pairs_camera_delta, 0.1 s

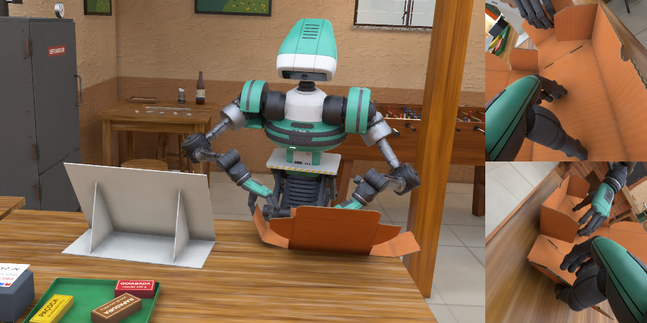R 67 186 1726, 4 100 7, 99 -3 -11, 25, tips 16 30 123, 21 67 124, 4 72 124, -12 70 121, -28 72 109. L 306 244 1704, -6 97 23, 99 2 17, 90, tips 15 6 125, 20 -99 126, 4 -99 125, -12 -101 121, -28 -99 105. Base. Camera 1461, 4 -96 -26

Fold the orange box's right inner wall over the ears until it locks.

R: position x=+6 y=+3 z=-1 rotation rx=+0.4 ry=-1.3 rz=+5.1 grip=-4 thumb thumb_x=+0 thumb_y=+4 thumb_z=-1 index index_x=+0 index_y=+0 index_z=+0 middle middle_x=+0 middle_y=+1 middle_z=+0 ring ring_x=+0 ring_y=+0 ring_z=+0 little little_x=+0 little_y=+0 little_z=+0 | L: position x=+0 y=+11 z=+4 rotation rx=+0.8 ry=+0.1 rz=+0.0 grip=-15 thumb thumb_x=+1 thumb_y=-9 thumb_z=+2 index index_x=+0 index_y=-1 index_z=+0 middle middle_x=+0 middle_y=+2 middle_z=+1 ring ring_x=+0 ring_y=+0 ring_z=+0 little little_x=+0 little_y=-1 little_z=-1 | base forward=+0 left=+0 turn_left=+0.0
